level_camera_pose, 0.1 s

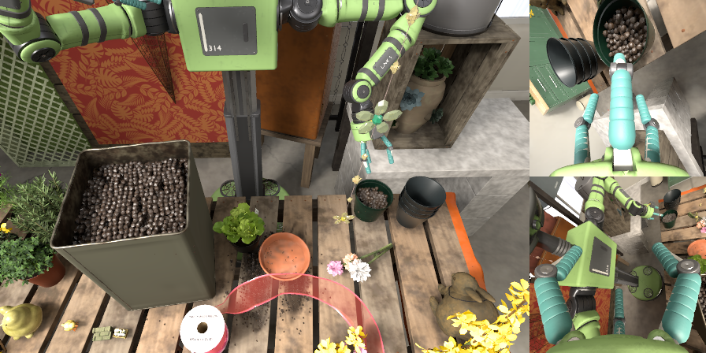R -207 224 638, 80 48 36, 38 5 -92, 102. L 329 720 631, 34 81 -47, -89 44 11, 74. Camera 867, -1 78 63, 100 2 0
R448556410580548536538505408102 L582680408534581453411544511074

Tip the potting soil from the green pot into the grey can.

L584683406534581453411544511058
